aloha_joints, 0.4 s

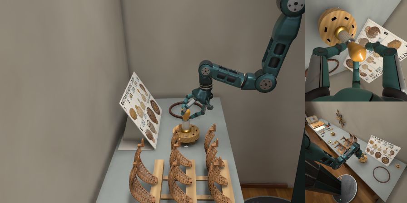R joints -31 7 104 0 -111 -2, 440 221 165, 53 35 -78, 65 42 63, 57, tips 0 -37 152, 32 18 152, -32 19 152. Torso joints 831. Base. Camera -319 1245 855, 62 -65 -44, -74 -67 -7
[-0.538, 0.116, 1.808, 0.008, -1.939, -0.038, 0.39, 0.000, -0.037, 0.152, 0.032, 0.018, 0.152, -0.032, 0.019, 0.152, 0.831, 0.000, 0.000, 0.000]

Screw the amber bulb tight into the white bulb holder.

[-0.351, 0.252, 1.620, -0.012, -1.882, -1.127, 0.39, 0.000, -0.037, 0.152, 0.032, 0.018, 0.152, -0.032, 0.019, 0.152, 0.831, 0.000, 0.000, 0.000]
